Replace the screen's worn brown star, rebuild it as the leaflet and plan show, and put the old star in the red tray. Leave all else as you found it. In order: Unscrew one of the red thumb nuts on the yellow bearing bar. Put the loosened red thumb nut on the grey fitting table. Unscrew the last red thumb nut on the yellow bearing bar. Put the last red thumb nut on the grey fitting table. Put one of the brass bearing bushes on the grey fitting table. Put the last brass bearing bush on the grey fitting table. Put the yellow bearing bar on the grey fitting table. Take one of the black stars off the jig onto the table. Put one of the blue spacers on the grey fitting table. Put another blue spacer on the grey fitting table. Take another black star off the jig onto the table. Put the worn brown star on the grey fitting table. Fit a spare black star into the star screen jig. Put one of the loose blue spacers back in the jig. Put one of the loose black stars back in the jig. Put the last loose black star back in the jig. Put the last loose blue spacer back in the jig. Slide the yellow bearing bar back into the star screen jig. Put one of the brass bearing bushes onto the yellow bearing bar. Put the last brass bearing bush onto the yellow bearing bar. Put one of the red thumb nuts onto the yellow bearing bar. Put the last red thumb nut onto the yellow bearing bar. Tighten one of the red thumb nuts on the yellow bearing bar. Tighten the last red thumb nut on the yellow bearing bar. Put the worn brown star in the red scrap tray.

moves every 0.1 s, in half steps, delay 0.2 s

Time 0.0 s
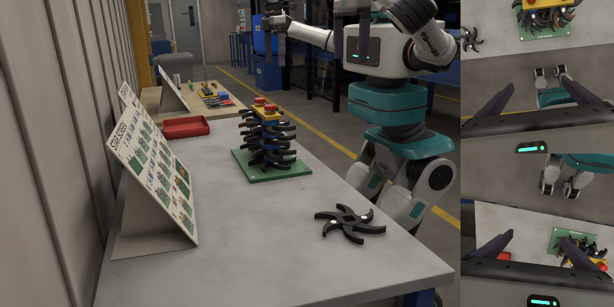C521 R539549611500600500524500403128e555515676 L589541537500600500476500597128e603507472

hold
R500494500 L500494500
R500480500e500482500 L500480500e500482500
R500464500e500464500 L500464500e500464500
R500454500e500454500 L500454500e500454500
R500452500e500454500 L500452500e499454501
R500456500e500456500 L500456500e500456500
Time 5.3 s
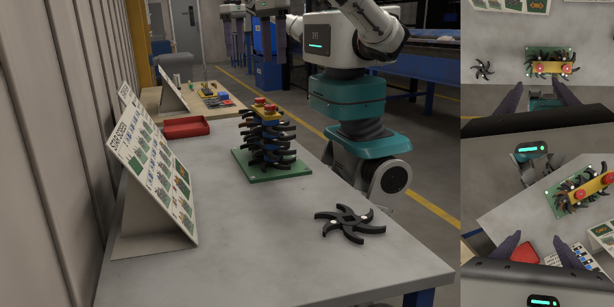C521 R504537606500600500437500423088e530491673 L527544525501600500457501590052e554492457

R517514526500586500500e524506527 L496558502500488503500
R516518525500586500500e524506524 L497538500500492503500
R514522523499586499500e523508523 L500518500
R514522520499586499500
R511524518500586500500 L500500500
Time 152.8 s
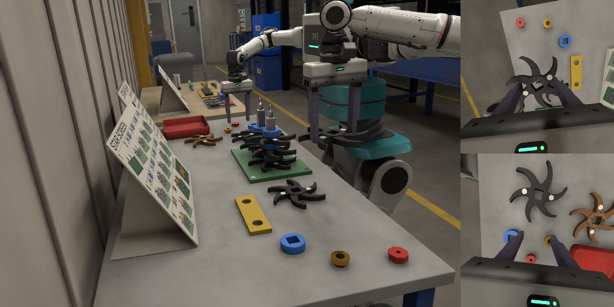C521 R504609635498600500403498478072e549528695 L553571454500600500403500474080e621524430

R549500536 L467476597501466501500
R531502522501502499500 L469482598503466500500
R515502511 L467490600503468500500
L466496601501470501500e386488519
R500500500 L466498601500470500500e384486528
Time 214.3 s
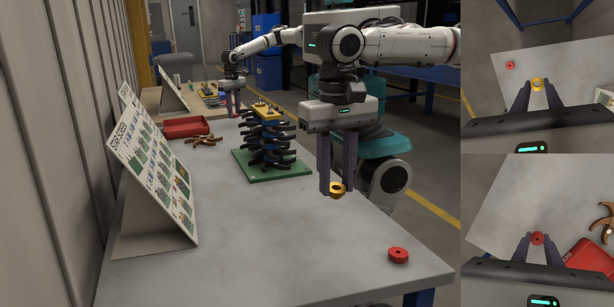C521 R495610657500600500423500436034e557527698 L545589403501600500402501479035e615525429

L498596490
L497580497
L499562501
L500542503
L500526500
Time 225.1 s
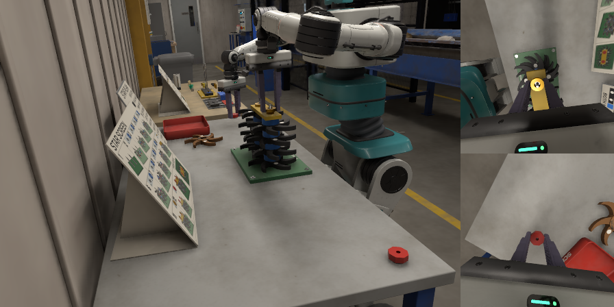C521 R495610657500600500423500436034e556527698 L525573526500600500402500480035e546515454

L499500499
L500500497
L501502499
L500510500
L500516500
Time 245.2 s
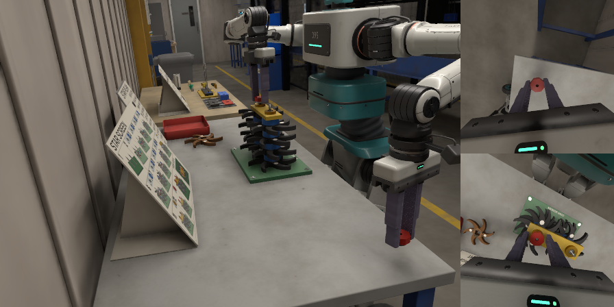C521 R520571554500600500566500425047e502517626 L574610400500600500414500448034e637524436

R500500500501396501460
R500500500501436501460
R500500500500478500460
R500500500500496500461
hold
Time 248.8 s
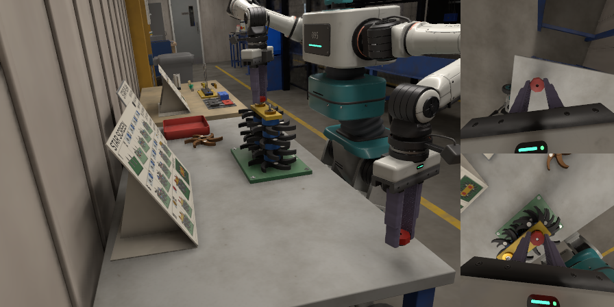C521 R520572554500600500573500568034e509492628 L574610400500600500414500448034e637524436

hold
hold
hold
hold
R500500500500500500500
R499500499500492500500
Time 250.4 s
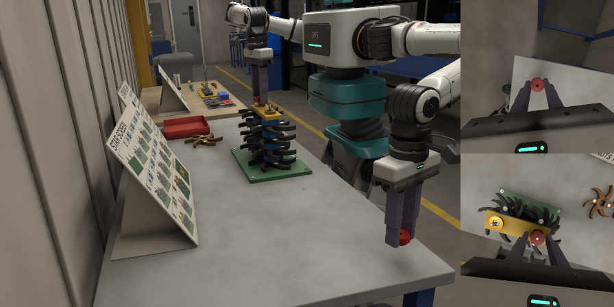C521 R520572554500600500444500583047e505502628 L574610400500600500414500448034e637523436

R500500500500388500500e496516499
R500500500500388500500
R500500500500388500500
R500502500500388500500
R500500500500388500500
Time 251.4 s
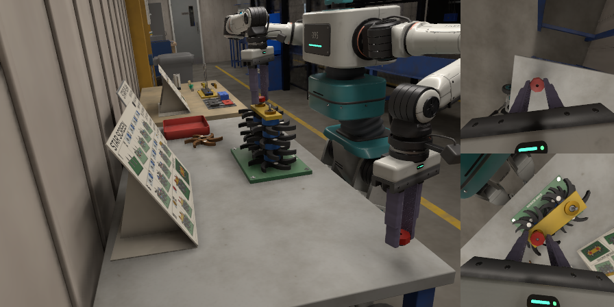C521 R520572554500600500467500406047e503513627 L574610400500600500414500448034e637524436

R500500500500388500500
R500500500501388501500
R500500500501388501500
R500500500500388500500e500508494
R500502500500388500500
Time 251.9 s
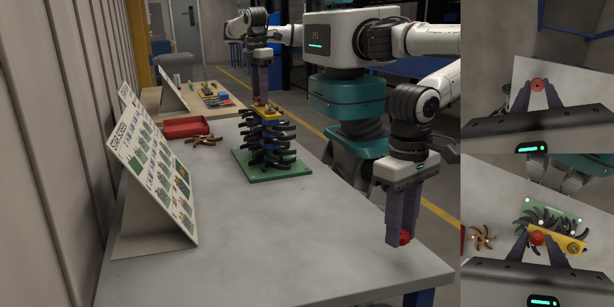C521 R520572554500600500558500419047e502517626 L574610400500600500414500448034e637524436

R500500500500396500460
R500500500500436500460
R500500500500478500460
hold
hold
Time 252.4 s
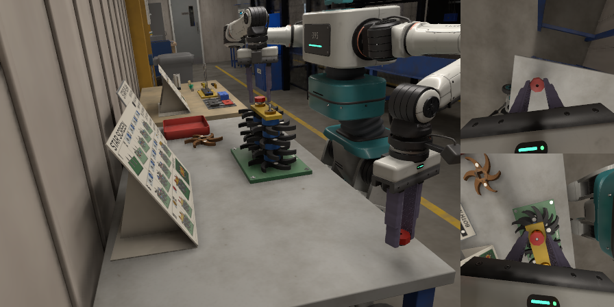C521 R520572554500600500599500487047e502520626 L574610400500600500414500448034e637524436

R500500500500500500465
hold
hold
R500500500500546500500
R501500501500594500500
R500500500500612500500
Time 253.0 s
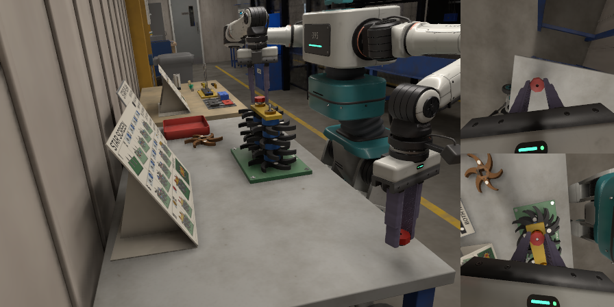C521 R520572554500600500593500464034e502519626 L574610400500600500414500448034e637524436

R500500500500612500500e503480500
R500500500500612500500
R500500500500612500500
R500500500500612500500
R500500500500612500500
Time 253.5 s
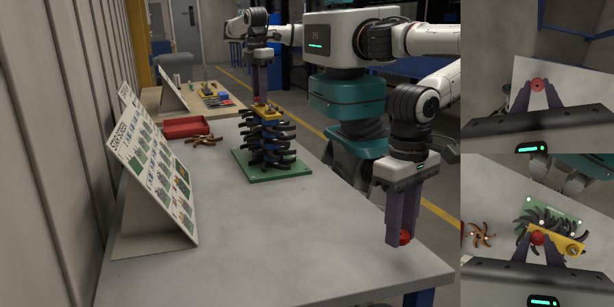C521 R520572554500600500525500403034e502515626 L574610400500600500414500448034e637524436

R501500501500612500500
R501500501500612500500e503482503
R501500501500612500500
R501500501500612500500
R501500501500612500500
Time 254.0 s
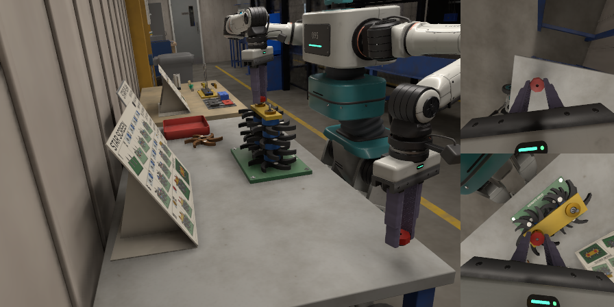C521 R520572554500600500428500431034e503511627 L574610400500600500414500448034e637524436

R501500501500612500500e506476503
R501500501500612500500
R501500501500612500500
R501500501500612500500
R501500501500612500500
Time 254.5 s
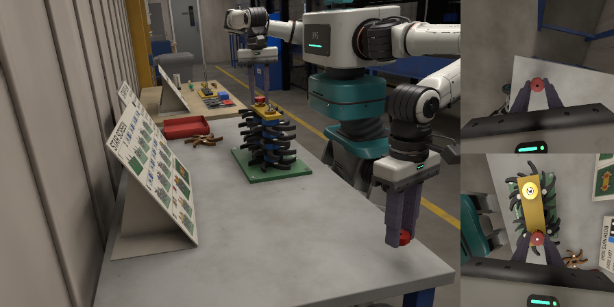C521 R520572554500600500404500529034e504506627 L574610400500600500414500448034e637524436

R501500501500612500500
R501500501500612500500e508472500
R501500501500612500500
R501500501500612500500
R501500501500610500500
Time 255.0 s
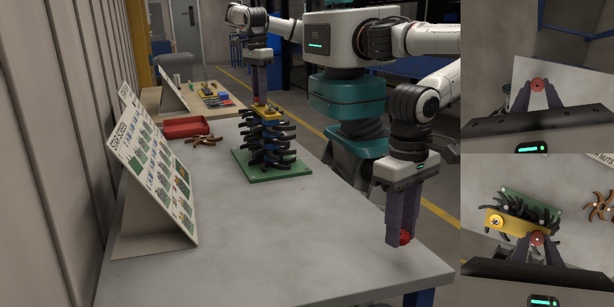C521 R520572554500600500489500599034e506499628 L574610400500600500414500448034e637523436

R501500501500610500500
R503500500500612500500
R503500500500604500514
R501500501500566500513
hold
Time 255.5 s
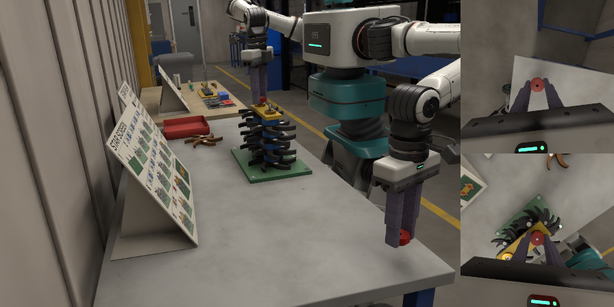C521 R520572554500600500577500564034e509493628 L574610400500600500414500448034e637523436

hold
R499500499500492500500
R499500499500452500500e499504499
R500500500500410500500
R500500500500392500500
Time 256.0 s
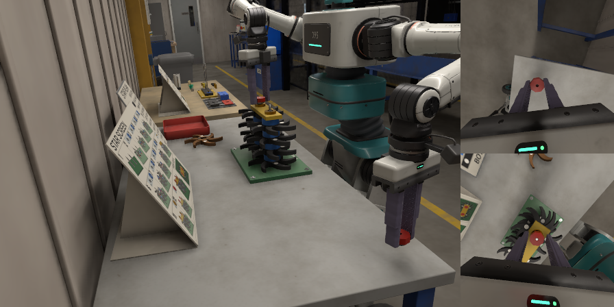C521 R520572554500600500569500572047e509493627 L574610400500600500414500448034e637523436

R500500500500390500500
R500500500500388500500
R500500500499388501500
R500502500500388500500
R500500500500388500500
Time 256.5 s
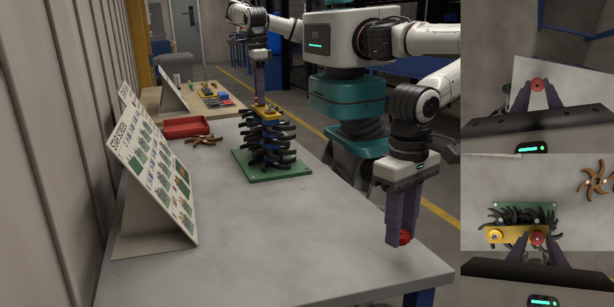C521 R520572554500600500473500596047e506500628 L574610400500600500414500448034e637524436

R500500500500388500500
R500500500500388500500
R500500500500388500500e496516499
R500500500500388500500
R500502500500388500500
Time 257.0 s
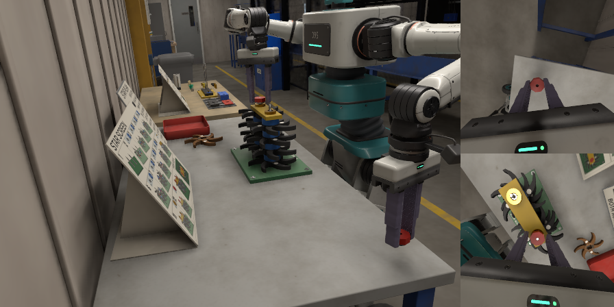C521 R520572554500600500403500524047e504506627 L574610400500600500414500448034e637524436

R500500500500388500500
R500500500500388500500
R501500499500388500500
R500502500500388500500
R500500500500388500500e499510499
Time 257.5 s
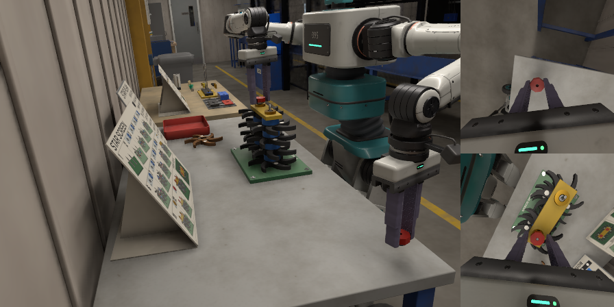C521 R520572554500600500432500427047e503512627 L574610400500600500414500448034e637524436

R500500500501390501500
R500500500501390501500
R500500500500388500500
R500500500501388499500
R500500500500388500500
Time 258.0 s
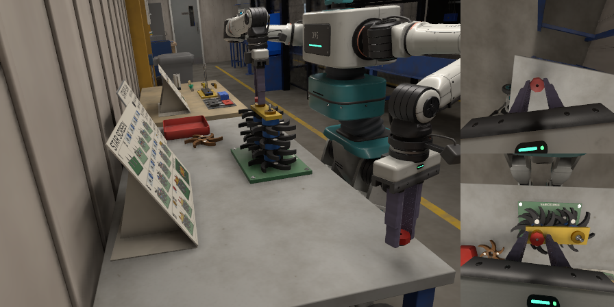C521 R520572554500600500540500408047e502516626 L574610400500600500414500448034e637524436

R500500500500388500500
R499500501500388500500
R500500500500396500460
R500500500501436501460
R500500500501478501460
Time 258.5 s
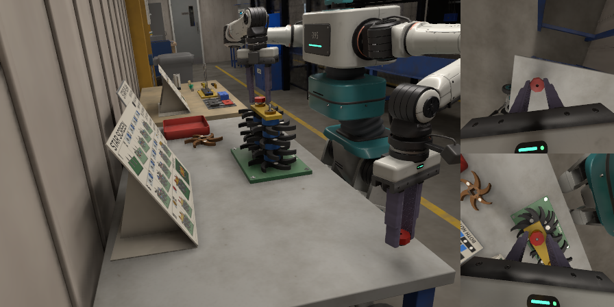C521 R520572554500600500597500477047e502520626 L574610400500600500414500448034e637524436

R500500500500496500500
R500500500500500500460
hold
hold
hold
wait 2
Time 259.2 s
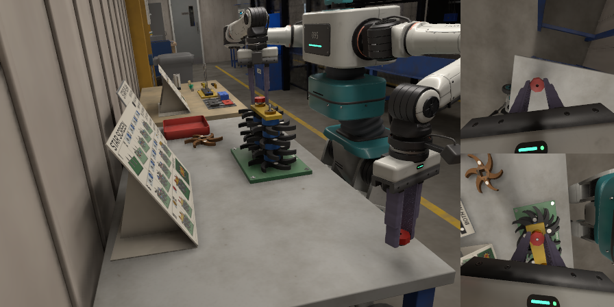C521 R520572554500600500599500487034e502520625 L574610400500600500414500448034e637524436

R501500499500548500500e500488506
R501500499500596500500
R501500499500614500500
R500500500499616501500
R500500500499616501500
R500500500500616500500
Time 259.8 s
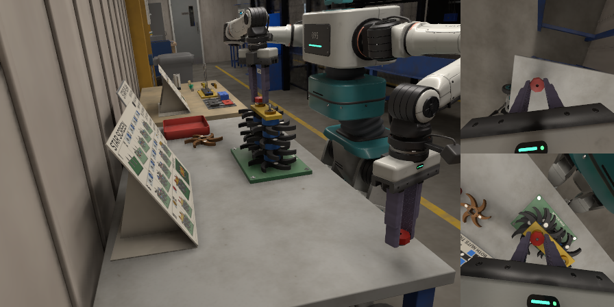C521 R520572554500600500560500420034e502517626 L574610400500600500414500448034e637524436

R500500500500616500500
R500500500499616501500e503480505
R500500500499616501500
R500500500500616500500
R500500500500616500500
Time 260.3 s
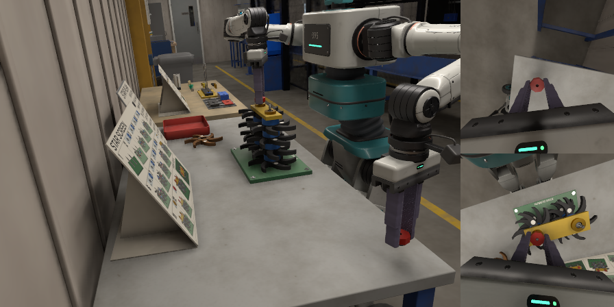C521 R520572554500600500457500410034e503513627 L574610400500600500414500448034e637524436

R501500501499616501500
R501500501500616500500e506474503
R501500501501616501500
R501502501501616501500
R501500501500616500500
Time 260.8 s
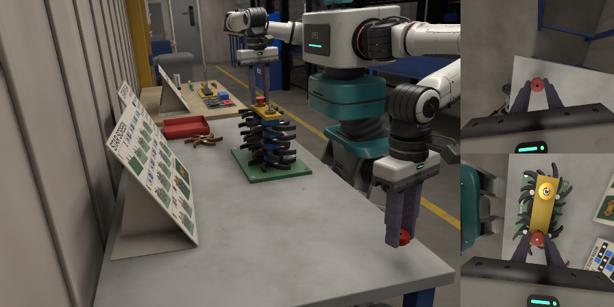C521 R520572554500600500400500497034e504507627 L574610400500600500414500448034e637524436

R501500501500616500500
R501502501501616501500
R501502501500616500500
R501502501500616500500
R501502501501614499500e511470497
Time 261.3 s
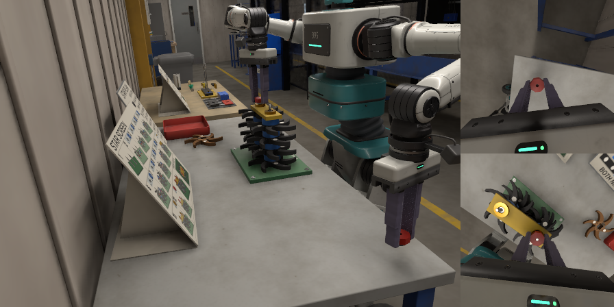C521 R519572554500600499452500587034e505502628 L574610400500600500414500448034e637524436

R501502501500612500500
R503502500500596500500
R503500500501576499500
R503500500500568500500
R503500500500564500500
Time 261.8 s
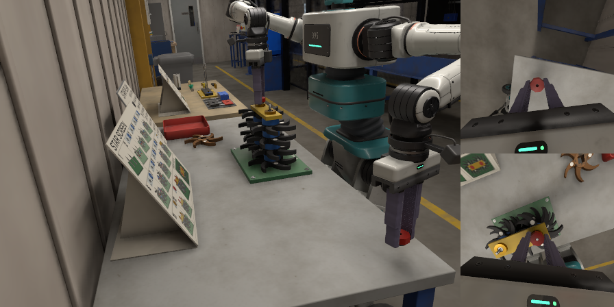C521 R519572554500600500542500591034e508495628 L574610400500600500414500448034e637524436

R503500500501550499500
R503500500500532500500
R503500500500516500500
hold
hold
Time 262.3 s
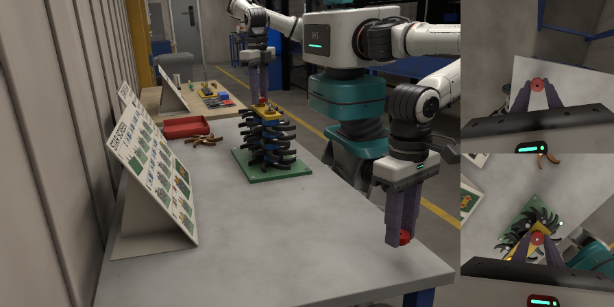C521 R520572554499600500571500570035e509493627 L574610400500600500414500448034e638524436

R501500501501506499517
hold
hold
hold
R500500500
hold
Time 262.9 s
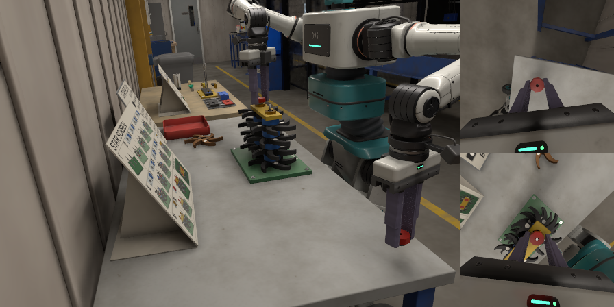C521 R520572554500600500572500569052e509493627 L574610400500600500414500448034e638524436

R499498499 L500496500
R500482500 L499474501
R497464503499500501540 L499446504500498500500
R483452517499492501540 L496420510500494500500
R464452535500480500540 L494404519501492499500
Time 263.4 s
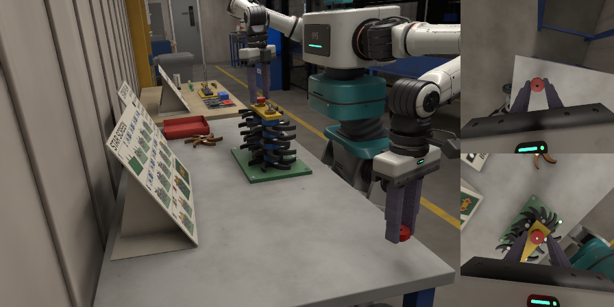C521 R520568554500600500573500568052e510491628 L574604400500600500415500448034e639523436

R448470550501472499540 L486400533501492499500
R435490560501466499520 L481404545501492499500e499504499
R430500563500464500500 L478414558501492499500e493508496
R431502565500464500500 L471424571500492500500e487504494
R430500563501464501500 L468438581501492499500e478504488
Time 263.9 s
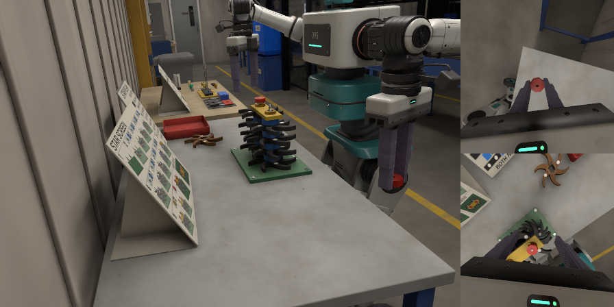C521 R505562568500600500553500585097e510495643 L570579410500600500419500441034e640523437

R431500565501464501500 L465450590501492499500
R431502562501462501500 L461464594503492500500
R435506560500462500500 L460474599503492500500
R439510556500464500500 L460482601503492500500
R442516553500464503500 L462488603501494499500
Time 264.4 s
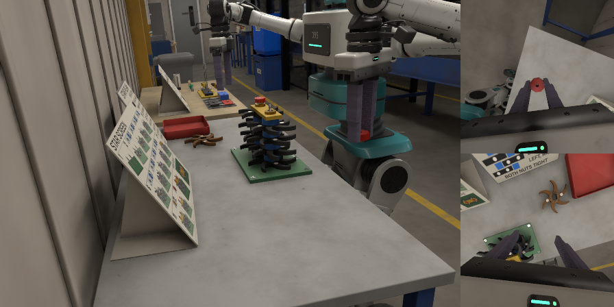C521 R485563586501600500517500599097e512502655 L559565437500600499424499435034e632523433

R449524548500464503500 L461496604503494500500
R453530544501464501500 L459500603503494500500
R457536539501464501500 L459500603503494500500
R461542535500464500500 L459500603501494501500
R466548532500462500500 L461502604501494501500e395496500
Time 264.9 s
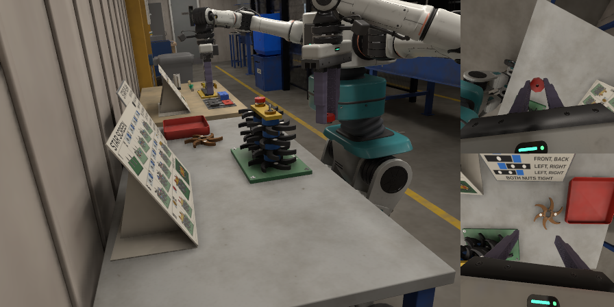C521 R472570599500600500483500599097e513508661 L549564465500600499428500430034e611523428

R470552527500462503500 L459500603503494500500e387488509
R474558523500464503500 L460500601503494500500
R479564521500464500500 L462500603501494501500
R483570517500464500500e497524503 L460500601501494501500e389478540
R487574512499464501500 L460500601503494500500e397466550
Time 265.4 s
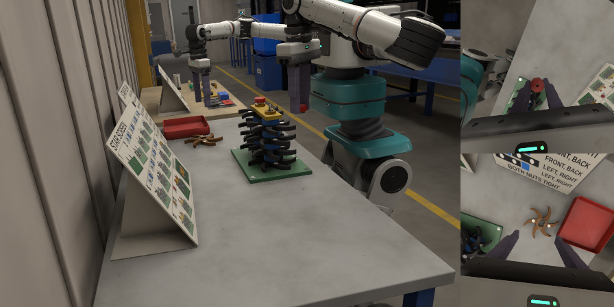C521 R465584605500600500453500588097e513516663 L539564490500600499432499427034e580521432

R491576508499466501500 L460500601503494500500
R495572506500470500500 L460498601501494501500
R496556502500476500500 L463498593501494501500
R497536500500484503500 L469500580501494501500
R500518500 L476500557
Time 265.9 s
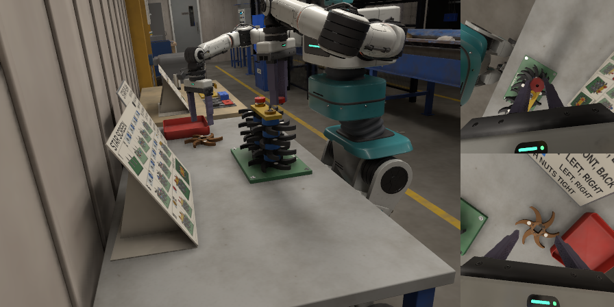C521 R462603607501600500429500570097e512523662 L529564517501600499436500423034e553514448

R501504499500498500500 L485500535501498501500
L492500517
hold
hold
hold
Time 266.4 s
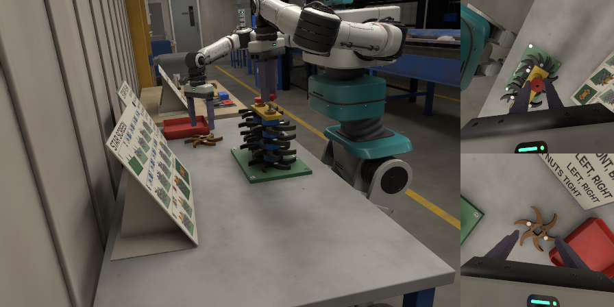C521 R463606607500600500426500568097e512524662 L525564526500600500438500421034e546513456

hold
L501506499500512500500
L503512500500524500500
L501514501500518500500
L500512500500508500500
L500512500
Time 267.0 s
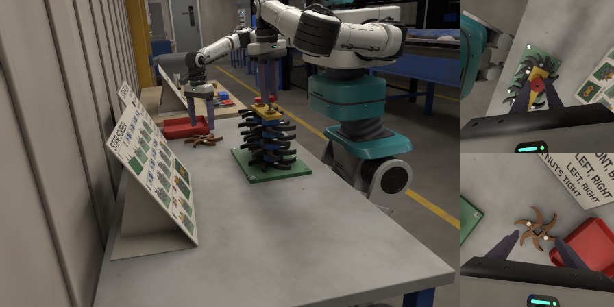C521 R463606607500600500427500568097e512524662 L525566526500600500430500429034e546515455

L500514500
L500516500
L499516499
L499510499
hold
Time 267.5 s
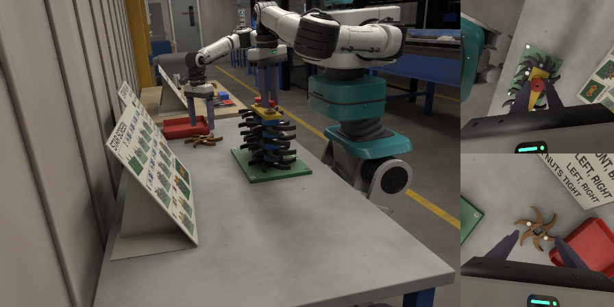C521 R463606607500600500427500568097e512524662 L525570526500600500429500430034e546517455

hold
L500502500500546500500
L500502500500594500500e499508499
L500502500500612500500e499500501
L500502500500612500500e504488496
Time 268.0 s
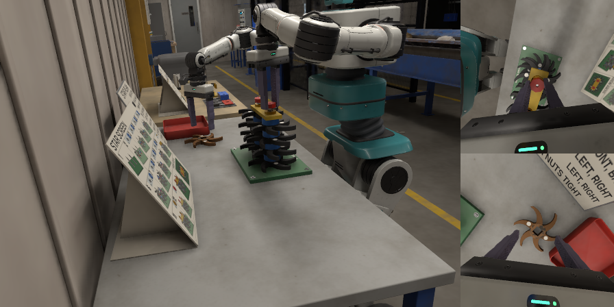C521 R463605607500600500427500568097e512524662 L525571526500600500409500458034e545518455

L500502500500610500500
L500502500500610500500
L500502500500612500500
L500502500500612500500e503492497
L500502500500612500500e505486494
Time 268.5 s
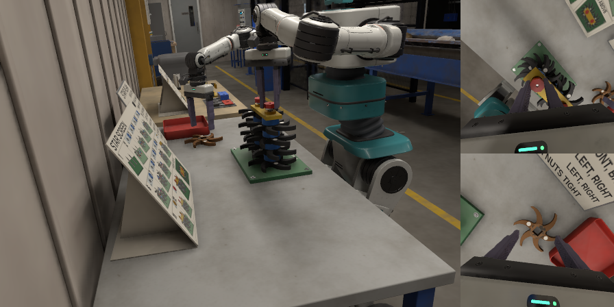C521 R463606607500600500427500568097e512524662 L525571526500600500418500557034e545519455

L501502501500612500500
L501502499500612500500
L501502499500612500500e500504500
L501502499500610500500e505484497
R500500500 L501502499500610500500
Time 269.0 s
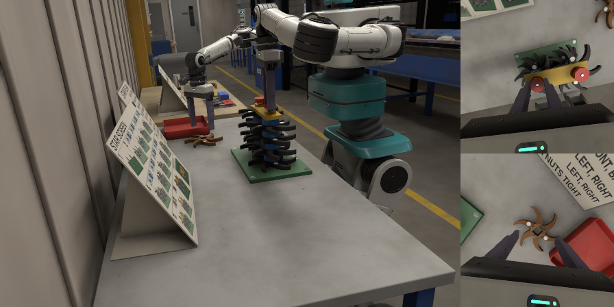C521 R463606607500600500427500568097e512524662 L525571526500600500509500600034e545518455

L501502499500612500500
L501502499500604500515
L501502499500564500513
L501502499500524500500
Le503494497
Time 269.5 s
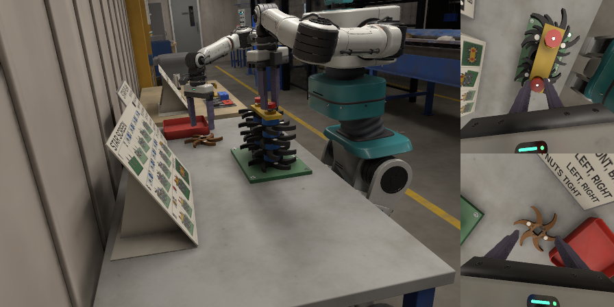C521 R463606607500600500427500568097e512524662 L525571526499600500584500555038e545519455

L500500500500492500500
L500498500500452500500
L500500500500410500500
L500500500500392500500
L500500500501388499500
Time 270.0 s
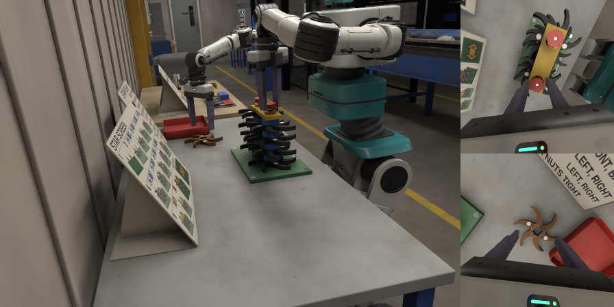C521 R463606607500600500427500568097e512524662 L525571526500600500562500579047e545518455

L500500500501388499500e507482495
L500500500500388500500
L500498500500388500500
L500500500500388500500
L499500499500388500500
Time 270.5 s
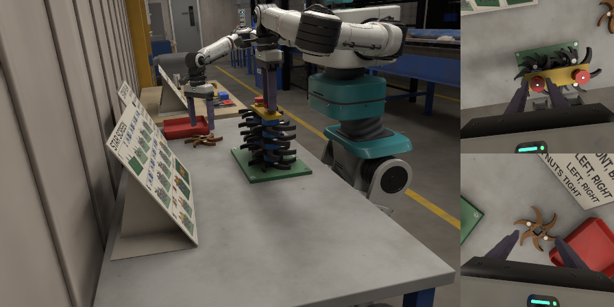C521 R463606607500600500427500568097e512524662 L525571526500600500462500593047e546514454

L500500500500388500500e506478500
L500500500500388500500
L500500500500388500500
L500500500501388501500
L500500500500388500500e507480498
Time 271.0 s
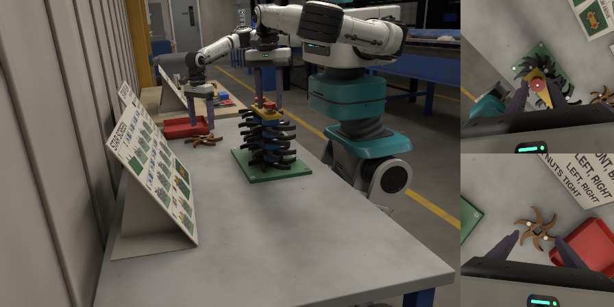C521 R463606607500600500427500568097e512524662 L525571526500600500401500512047e548509455

L500498500500388500500
L500500500500388500500
L500500500500388500500
L500500500500390500500e507478501
L500500500500390500500
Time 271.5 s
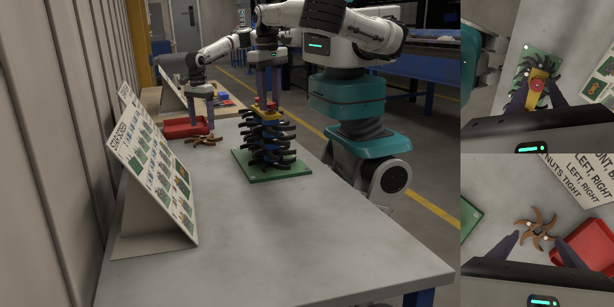C521 R463606607500600500427500568097e512524662 L525571526500600500450500414047e549505455

L501500501500388500500
L500500500500388500500
L499498501500388500500e509476502
L500500500500388500500
L500500500500388500500
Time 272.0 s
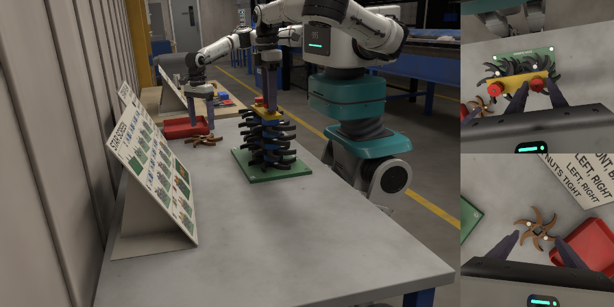C521 R463606607500600500427500568097e512524662 L525571526500600500550500414047e551499455

L500500500500388500500
L500500500500396500460e509474508
L500500500500436500460
L500500500500478500460
L500500500500496500460
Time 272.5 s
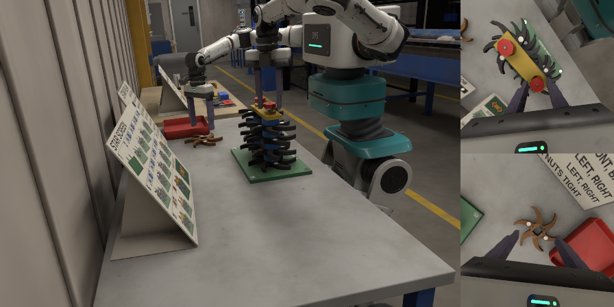C521 R463606607500600500427500568097e512524662 L525571526500600500597500477035e553493457

hold
hold
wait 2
L500500500500548500500
L500500500500596500500
L500500500500610500500
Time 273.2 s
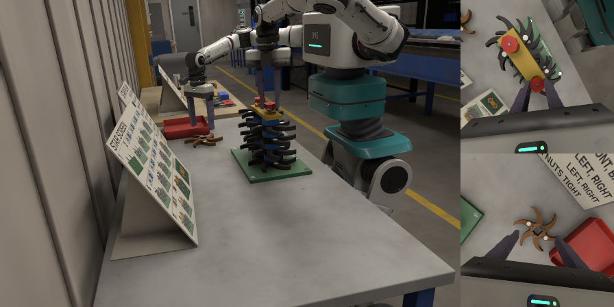C521 R463606607500600500427500568097e512524662 L525571526500600500593500465034e553494456

L500500500500610500500
L500500500500612500500e493520496
L500500500500612500500
L501500499500612500500
L501500499500612500500
